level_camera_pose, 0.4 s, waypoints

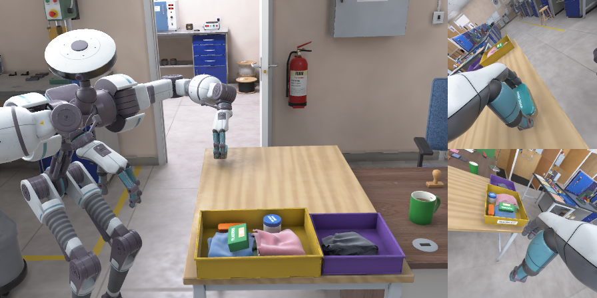R -318 572 1116, 6 99 9, 85 0 -53, 101, tips 21 -2 153, 30 118 155, 6 119 155. L -38 694 1743, 0 100 -5, 3 5 100, 85, tips 21 -6 154, 30 -112 155, 6 -113 155. Base. Camera 757, -1 37 93, 100 3 0
R421643529506599509585500447101t500500500i500500500m500500500 L490674686500600495503505600085t500500500i500500500m500500500 B500500500

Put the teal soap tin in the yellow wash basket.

Rt500499500 L497664678500600495504505600071t500485500i500510501m500506500
